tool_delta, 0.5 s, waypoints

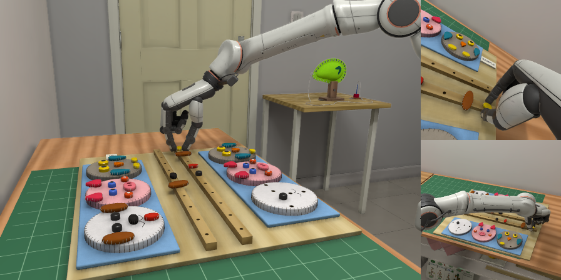R -86 282 980, -9 100 -1, -99 -9 -8, 2, tips 21 48 177, 23 82 179, 9 62 105, -14 57 94, -31 56 85. Base. Camera 321, 0 26 96, 100 -1 0

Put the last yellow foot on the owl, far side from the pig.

R499501486500500500498t501510498i501494497m500499491r500500493l501501494
